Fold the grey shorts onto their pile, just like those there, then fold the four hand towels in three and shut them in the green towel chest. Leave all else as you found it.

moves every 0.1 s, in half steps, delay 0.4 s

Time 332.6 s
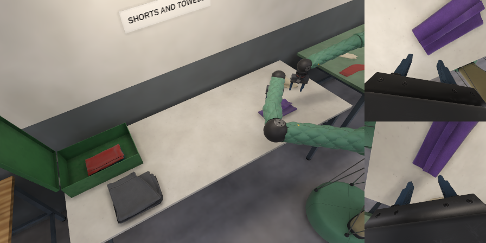C547 R675779567500600500405500530063e796688582 L625779541500600500596500471063e590710420

R499504502500494500500 L503504502500494500500
R496514505500488500500 L503512507500488500500
R492528511500478500500 L501528516500478500500
R488540516500468500500 L501540523500468500500
R484546518500464500500 L501546526499464502500
R484546518500462500500 L501544526500464503500
R485546517499462502500 L501544523502464501500
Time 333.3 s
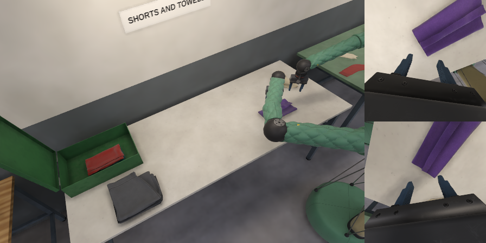C547 R674783568500600500402500521063e795691583 L625783543501600500598499480063e590711422

R485546517500464503500 L501544523502464501500e508518543
R485544517502464501500e468544496 L501544523502464501500
R485544517500464500500 L501544523500464500500
R484542518502464501500 L501544523500464500500
R484546518502466501500 L500544524502464501500
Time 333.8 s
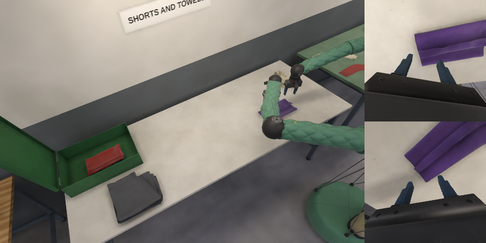C547 R669796574500600500401500486063e790702584 L625796550500600500599500514063e592715430

R489532512500474500500 L501530518502474501500
R495518504500484500500 L503516510500484500500
R500508503502492501500 L503510502500492500500
R503508500 L504510498
R505518496 L504518495
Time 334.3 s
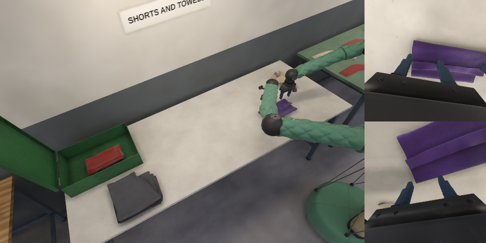C547 R665808578500600500409500458063e786710583 L624808556500600500591500542063e593719436

R504530495 L504528495
R505534496 L502532497
R505532496 L505532496
R505522496 L505522496
R504512495 L504510495
